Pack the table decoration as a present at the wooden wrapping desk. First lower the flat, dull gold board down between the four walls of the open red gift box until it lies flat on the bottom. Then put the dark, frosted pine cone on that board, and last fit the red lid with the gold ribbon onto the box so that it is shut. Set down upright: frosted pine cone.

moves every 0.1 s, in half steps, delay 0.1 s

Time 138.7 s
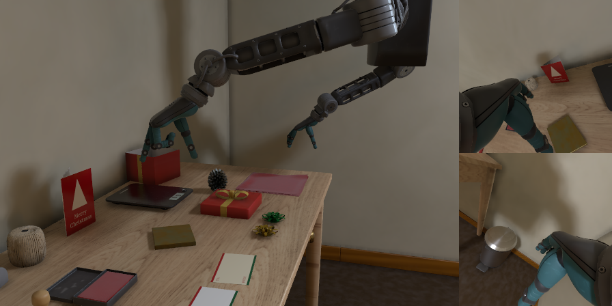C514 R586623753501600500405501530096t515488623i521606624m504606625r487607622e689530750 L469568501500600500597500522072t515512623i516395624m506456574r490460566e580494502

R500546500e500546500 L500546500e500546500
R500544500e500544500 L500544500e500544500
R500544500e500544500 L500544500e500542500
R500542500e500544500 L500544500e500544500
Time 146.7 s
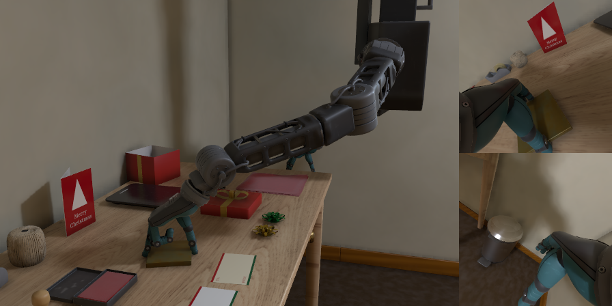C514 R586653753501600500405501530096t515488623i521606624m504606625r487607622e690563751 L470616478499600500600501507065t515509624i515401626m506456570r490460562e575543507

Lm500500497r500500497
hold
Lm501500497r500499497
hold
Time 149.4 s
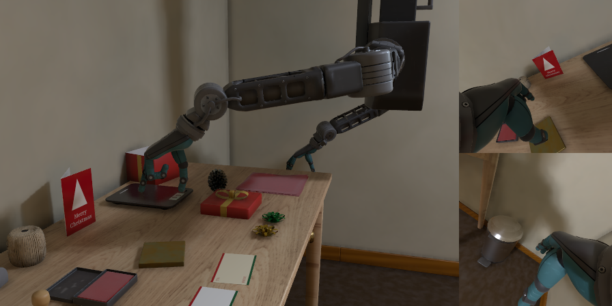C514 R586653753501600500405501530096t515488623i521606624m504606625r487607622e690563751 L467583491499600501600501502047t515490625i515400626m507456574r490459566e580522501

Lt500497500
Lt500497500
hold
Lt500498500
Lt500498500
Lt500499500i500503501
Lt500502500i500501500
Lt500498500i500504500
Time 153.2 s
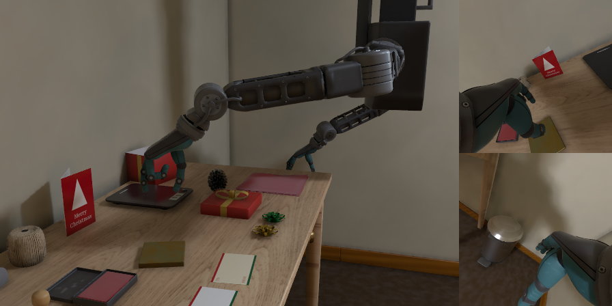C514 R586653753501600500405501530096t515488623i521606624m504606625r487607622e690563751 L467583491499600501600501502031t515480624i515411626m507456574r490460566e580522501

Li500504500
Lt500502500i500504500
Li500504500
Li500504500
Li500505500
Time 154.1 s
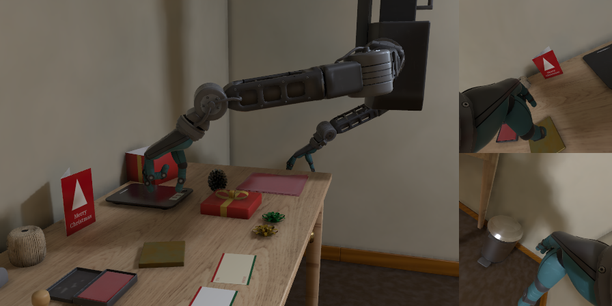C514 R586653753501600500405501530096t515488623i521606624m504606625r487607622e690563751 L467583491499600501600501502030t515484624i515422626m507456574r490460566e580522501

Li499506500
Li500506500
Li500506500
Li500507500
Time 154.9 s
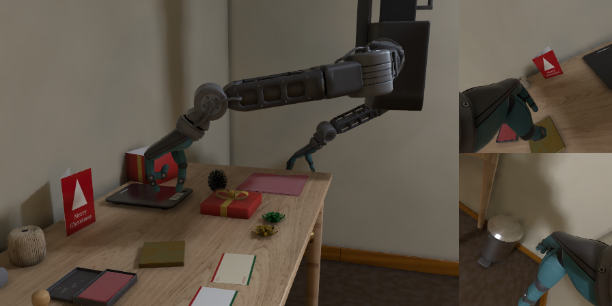C514 R586653753501600500405501530096t515488623i521606624m504606625r487607622e690563751 L467583491499600501600501502023t515485624i515436626m507456574r490460566e580522501

Li501507500
L500502498t500502500i499480500
L500508494t500514500i499468500
L499512490t500522500i499456498
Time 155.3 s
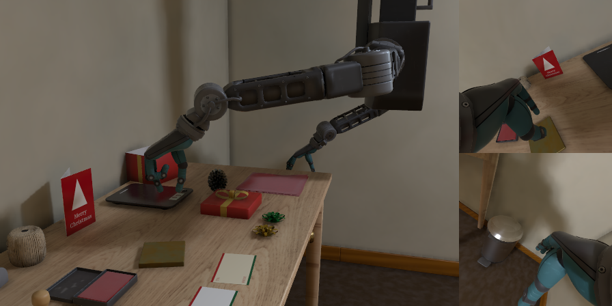C514 R586653753501600500405501530096t515488623i521606624m504606625r487607622e690563751 L467583491499600501600501502021t515485624i516441627m507456574r490460566e580522501

L499516490500498500500t501521499i500468497
L499516490t500516498
L499516488
L499514488
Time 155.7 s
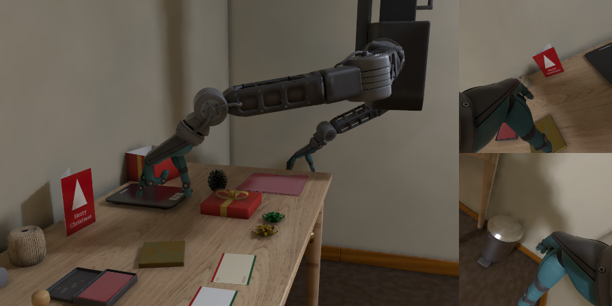C514 R586653753501600500405501530096t515488623i521606624m504606625r487607622e690563751 L467586489499600501600501502067t515508624i515396624m507456574r490460566e580525501

L499514488
L501514488498498498500
L501516488
L499516490
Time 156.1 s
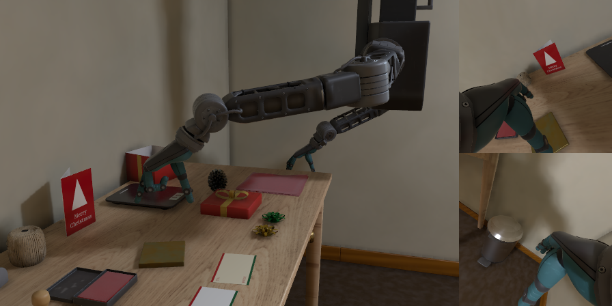C514 R586653753501600500405501530096t515488623i521606624m504606625r487607622e690563751 L467589487499600500600501503072t515512623i515395624m507456574r490460566e579528502

L499516490
L499514488500498500500
L499514488
L499516488
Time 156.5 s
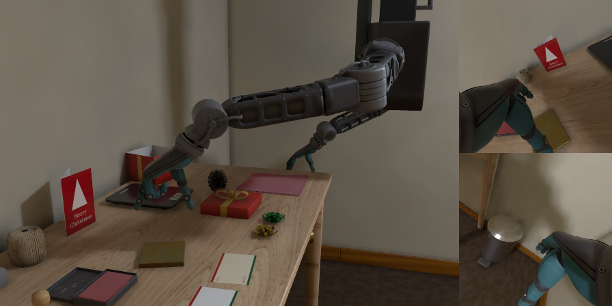C514 R586653753501600500405501530096t515488623i521606624m504606625r487607622e690563751 L467592484499600500600501504072t515512623i515395624m507456574r490460566e578530503

L499514490
L499514490
L499514488500498500500
L499516488
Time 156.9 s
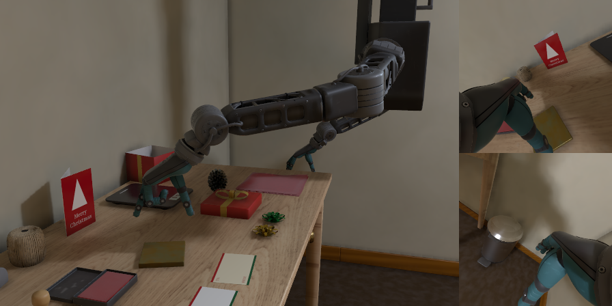C514 R586653753501600500405501530096t515488623i521606624m504606625r487607622e690563751 L467595482500600500600500504072t515512623i515395624m507456574r490460566e577533504

L499516488
L499516490
L499514490
L499514490500498500500
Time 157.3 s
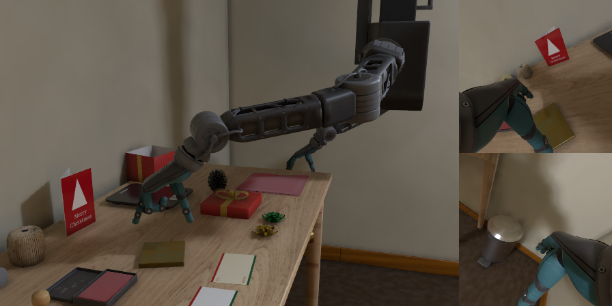C514 R586653753501600500405501530096t515488623i521606624m504606625r487607622e690563751 L467598480500600500600500505072t515512623i515395624m507456574r490460566e576536505

L499514488
L500510492
L500506496
hold
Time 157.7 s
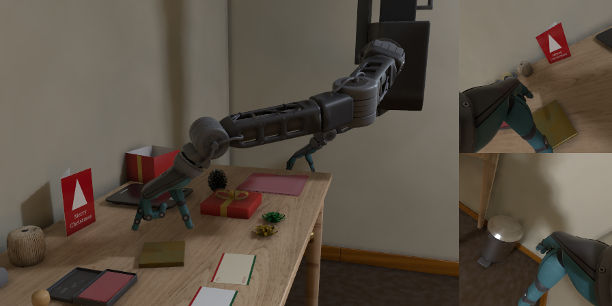C514 R586653753501600500405501530096t515488623i521606624m504606625r487607622e690563751 L467600478500600500600500506072t515512623i515395624m507456574r490460566e575538506

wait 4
L500498500
hold
hold
hold
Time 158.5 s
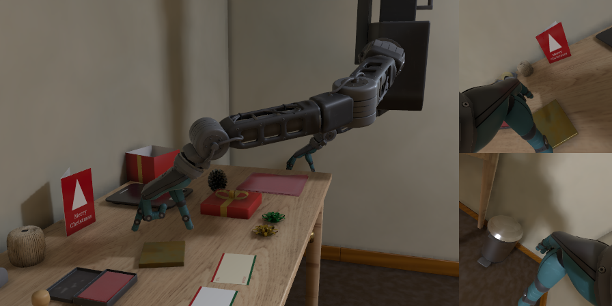C514 R586653753501600500405501530096t515488623i521606624m504606625r487607622e690563751 L467600478500600500600500506072t515512623i515395624m507456574r490460566e575538506

L498514500
L498530500498498498500
L500546502
L500548500
L500548500
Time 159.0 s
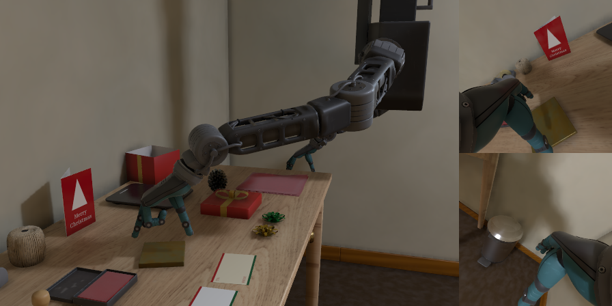C514 R586653753501600500405501530096t515488623i521606624m504606625r487607622e690563751 L467605478500600500600500507072t515512623i515395624m507456574r490460566e574541508

L500542500
L500534500
L500524500
L500512498
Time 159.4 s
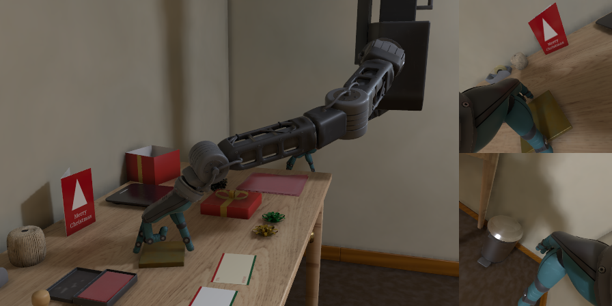C514 R586653753501600500405501530096t515488623i521606624m504606625r487607622e690563751 L467614478501600500600499507072t515512623i515395624m507456574r490460566e572546510

L500504500
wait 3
Lt500495501i500504501
hold
Lt500492501i500504501
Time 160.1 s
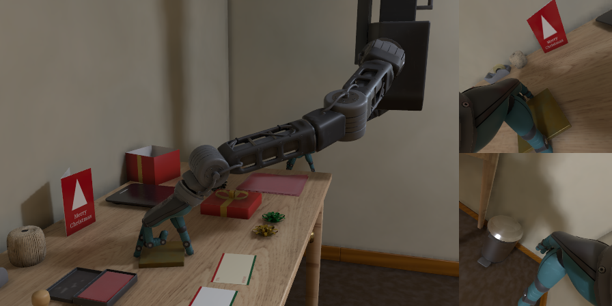C514 R586653753501600500405501530096t515488623i521606624m504606625r487607622e690563751 L467616478500600499600500507068t515510624i515397624m507456574r490460566e571547511

Lt500493501i500508501
Lt500495501i500506501
Lt500490502i500513502m500500498r500499498
Lt501482503i501518503m500500497r500500497
Lt501479503i501520503m500500497r500500497
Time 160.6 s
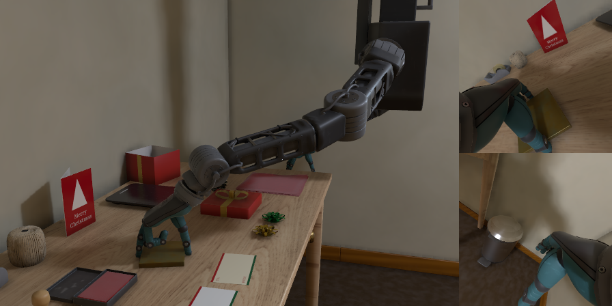C514 R586653753501600500405501530096t515488623i521606624m504606625r487607622e690563751 L467616478500600499600500507064t515507624i515400625m507456574r490460566e571547511

Lt501478502i501520502m500500497r500500497
Lm500500497r500500497
Lt500479502m500500497r500500497
Lm500500497r500500497
hold
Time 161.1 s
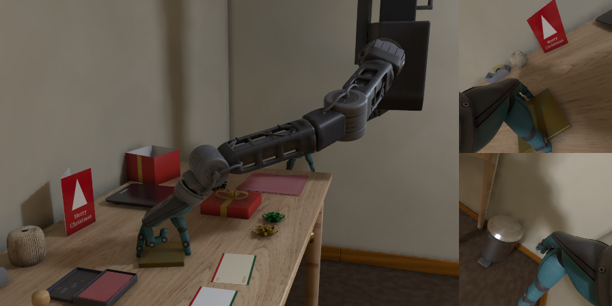C514 R586653753501600500405501530096t515488623i521606624m504606625r487607622e690563751 L467616478501600499600500507062t515506624i515401625m507456569r490460561e571547511

Lm500500497r500499497
L500494500
L500486500m500500497
L500480500m500499498r500499499
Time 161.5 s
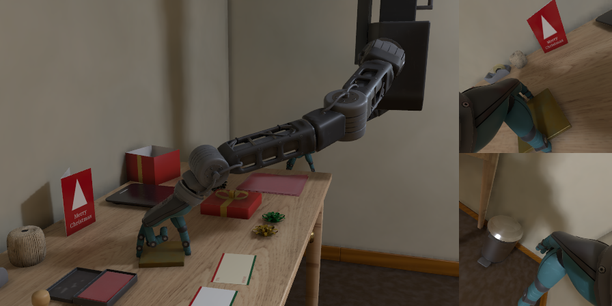C514 R586653753501600500405501530096t515488623i521606624m504606625r487607622e690563751 L467616478501600499600499507062t515506624i515401625m507456565r490459558e571547511

L498478498
L498480498
L500482500t501479502m500500499r499499499
hold
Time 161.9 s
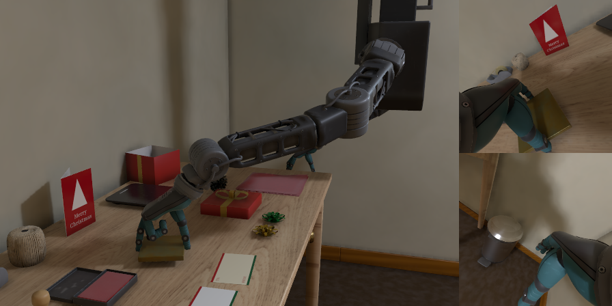C514 R586653753501600500405501530096t515488623i521606624m504606625r487607622e690563751 L467612478500600499600500507063t515506624i515401625m507455563r490458557e572545510

L500496500
hold
L500498500
hold
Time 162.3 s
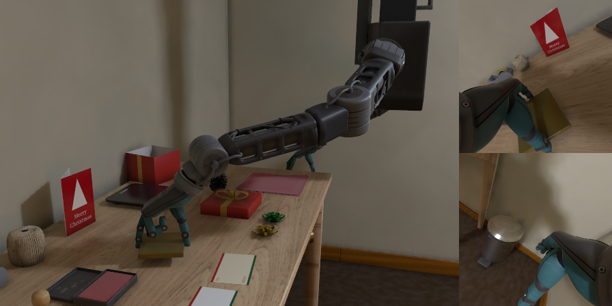C514 R586653753501600500405501530096t515488623i521606624m504606625r487607622e690563751 L467610478500600499600500507062t515506624i515401625m507455563r489457556e573544509

hold
L500486500
L498470500
L498444498
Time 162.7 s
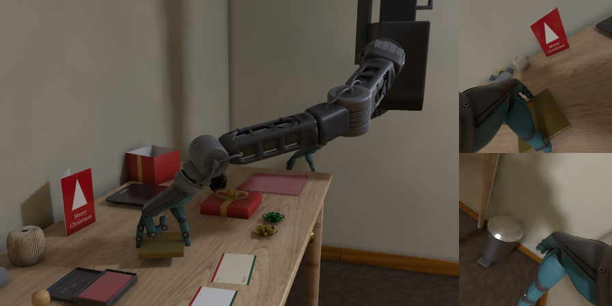C514 R586653753501600500405501530096t515488623i521606624m504606625r487607622e690563751 L467610478500600499600500507062t515506624i515401625m507455563r489457556e573544509

L498428502
L499410512502502502500
L498408526502504502500
L491414551500506502500
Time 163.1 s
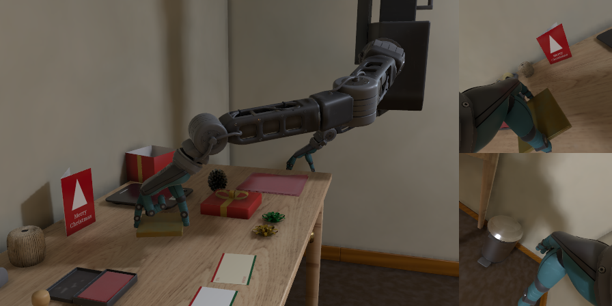C514 R586653753501600500405501530096t515488623i521606624m504606625r487607622e690563751 L467596479500600500600500507062t515506624i515401625m507455563r489457556e576537505

L487430577500510502500
L480454603502512504500
L479474617502514504500
L477492626502516504500
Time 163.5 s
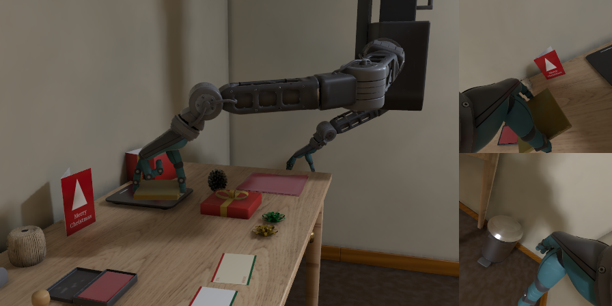C514 R586653753501600500405501530096t515488623i521606624m504606625r487607622e690563751 L464582493498600500600502501062t515506624i515401625m507455563r489457556e578529503

L478498628502516504500e483524513
L476498628502516506500
L476496628502518506500
L478500628502518506500
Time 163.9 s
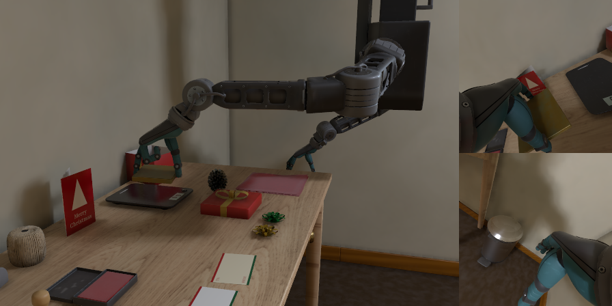C514 R586653753501600500405501530096t515488623i521606624m504606625r487607622e690563751 L459581518495600501599505490062t515506624i515401625m507455563r489457556e575534505

L478500628502516506500
L476498628502516506500
L476498628502516506500
L476498628502516506500
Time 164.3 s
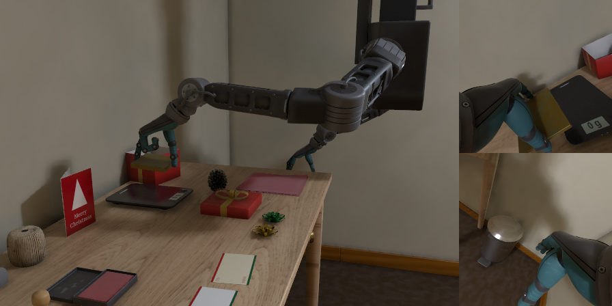C514 R587653753501600500405501530096t515488623i521606624m504606625r487607622e690563751 L454581544491600503597509478062t515506624i515401625m507455563r489457556e567543512

L477500626502516504500
L477498626502516506500
L478498628500516506500
L478500628500516506500
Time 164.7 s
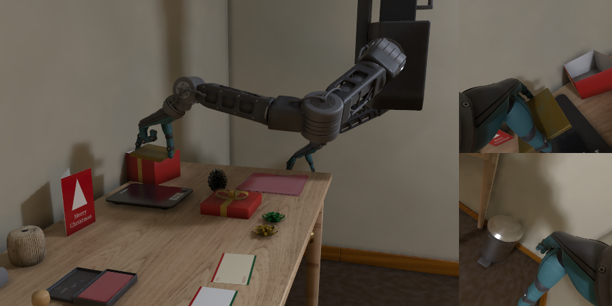C514 R586653753501600500405501530096t515488623i521606624m504606625r487607622e690563751 L449580569488599506594513468062t515506624i515401625m507455563r489457556e558550523

L478500628502516506500
L477500626502516506500
L477498626502516506500
L477498624502516506500
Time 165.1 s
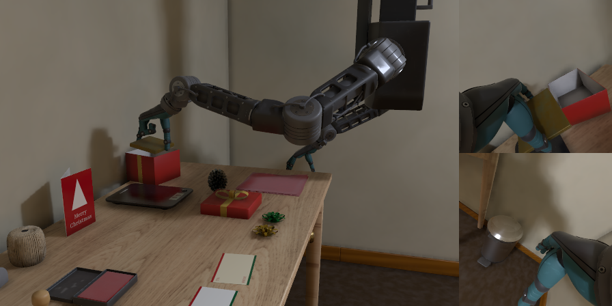C514 R586653753501600500405501530096t515488623i521606624m504606625r487607622e690563751 L444581595485599508589517458062t515506624i515401625m507455563r489457556e549555538

L479500619500514506500
L482502601500512504500
L485508583500510504500e477492557
L489516551
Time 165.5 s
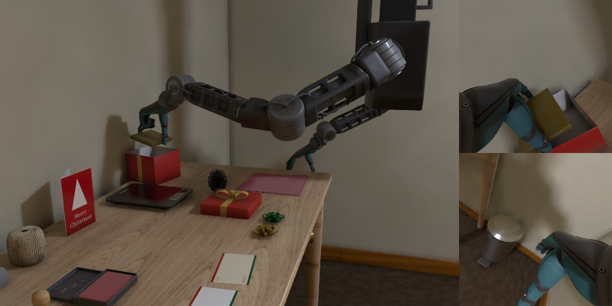C514 R586653753501600500405501530096t515488623i521606624m504606625r487607622e690563751 L439581619483598511584520449062t515506624i515401625m507455563r489457556e542555554

L495522524500504502500
L498516506
L500508502t502480502i500521502
hold
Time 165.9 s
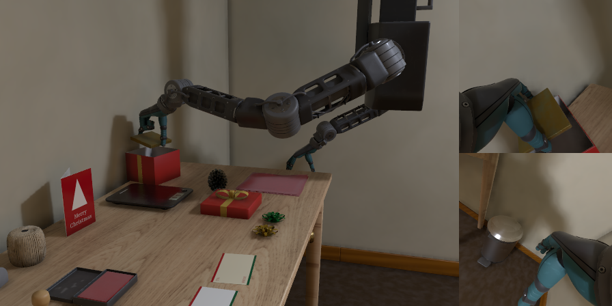C514 R586653753501600500405501530096t515488623i521606624m504606625r487607622e690563751 L437584626483598511582521446062t515506624i515401625m507455563r489457556e540555560

hold
hold
L500512498
L500524498
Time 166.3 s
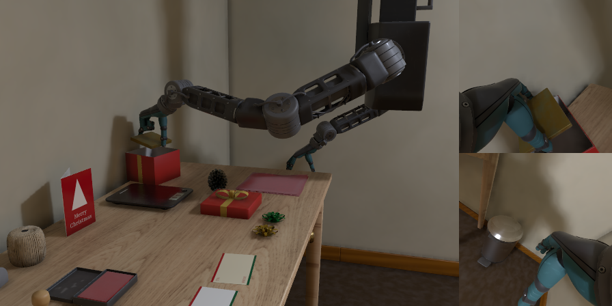C514 R586653753501600500405501530096t515488623i521606624m504606625r487607622e690563751 L437584626482598511582521446063t516506624i515401625m507455563r489457556e540555560

L500536498t499479502
L500536498
L502530498
L504522498
